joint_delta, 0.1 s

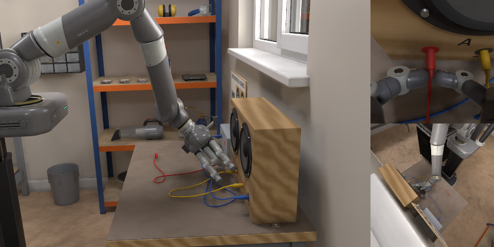R joints 3 56 20 112 53 -47 63, 700 81 44, 67 -13 -73, -10 -99 9, 6, tips 0 -17 158, 30 114 166, 0 13 159, -30 112 167. Torso joints 834. Camera 500 -1142 537, 5 96 -26, 100 -6 -3

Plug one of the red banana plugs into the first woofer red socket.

R501501500500499499502513t500495500i500511491m500507501r500512490
